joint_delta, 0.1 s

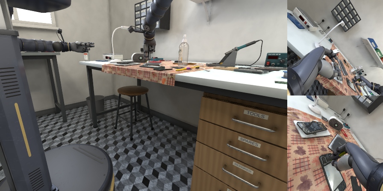R joints 78 54 -113 104 23 -25 67, 547 -194 817, 14 8 -99, 87 47 16, 2, tips 15 38 123, 24 57 126, 6 53 124, -11 43 56, -22 42 51. L joints -17 27 7 103 120 -36 -3, 471 230 905, 29 -96 0, -96 -29 0, 35, tips 15 -22 124, 24 -72 125, 6 -72 125, -10 -40 66, -22 -39 59. Torso joints 703. Base. Camera -283 -670 856, 82 49 -29, 52 -86 0

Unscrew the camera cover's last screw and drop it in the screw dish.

R496497498494501502500498t503511496i497487495m500498499r501500500l501499501 L501501499500499501501499t500500500i500500500m500500500r500500500l500500499 B500500500
